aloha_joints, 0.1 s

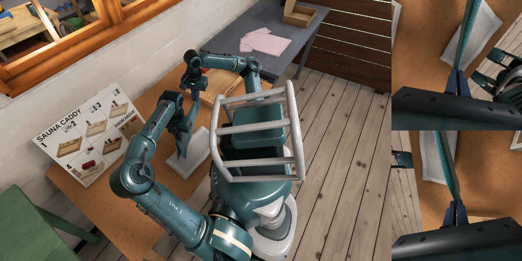R joints 116 68 -85 112 111 -113 -47, 365 -315 201, 0 0 -100, 99 11 0, 5. L joints 132 0 -101 89 132 -83 -2, 339 -85 195, 0 1 -100, -99 -11 -1, 5. Torso joints 249. Base. Camera 31 331 883, 29 -54 -79, -91 -41 -5
[2.304, -0.005, -1.760, 1.555, 2.309, -1.448, -0.028, 0.04, 2.026, 1.181, -1.482, 1.947, 1.945, -1.973, -0.824, 0.04, 0.249, 0.000, 0.000, 0.000]

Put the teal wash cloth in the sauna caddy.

[2.298, -0.073, -1.749, 1.488, 2.312, -1.449, -0.003, 0.00, 2.020, 1.226, -1.477, 1.918, 1.916, -1.998, -0.928, 0.04, 0.249, 0.000, 0.000, 0.000]
